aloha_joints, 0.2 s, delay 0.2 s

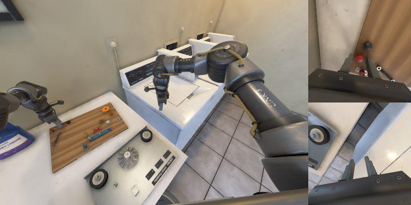R joints 104 5 -116 75 -70 19 69, 594 -89 128, 0 0 -100, 100 1 0, 31. L joints 90 41 -130 37 -64 31 -137, 588 591 31, 0 -1 -100, -78 -63 1, 39. Torso joints 774. Base. Camera 132 -7 614, 72 -6 -69, -9 -100 0
[1.572, 0.708, -2.261, 0.650, -1.110, 0.537, -2.390, 0.35, 1.807, 0.092, -2.017, 1.304, -1.216, 0.335, 1.207, 0.28, 0.774, 0.000, 0.000, 0.000]

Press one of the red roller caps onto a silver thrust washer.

[1.563, 0.705, -2.260, 0.648, -1.103, 0.529, -2.385, 0.10, 1.807, 0.091, -2.017, 1.304, -1.217, 0.335, 1.207, 0.28, 0.774, 0.000, 0.000, 0.000]
